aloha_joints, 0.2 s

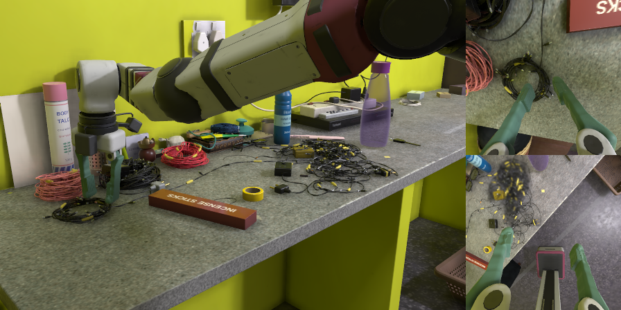R joints 89 12 33 -157 105 -145, 619 -51 300, 22 12 -97, -31 -93 -18, 100. L joints 27 59 47 50 -88 -47, 382 639 49, 4 6 -100, -34 -94 -7, 34. Torso joints 699. Camera -392 372 355, 96 3 -29, 3 -100 0
[0.478, 1.033, 0.826, 0.875, -1.537, -0.829, 0.34, 1.552, 0.215, 0.577, -2.742, 1.831, -2.527, 1.00, 0.699]

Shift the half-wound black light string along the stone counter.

[0.501, 1.004, 0.752, 0.843, -1.491, -0.865, 0.34, 1.552, 0.215, 0.576, -2.741, 1.830, -2.527, 1.00, 0.699]
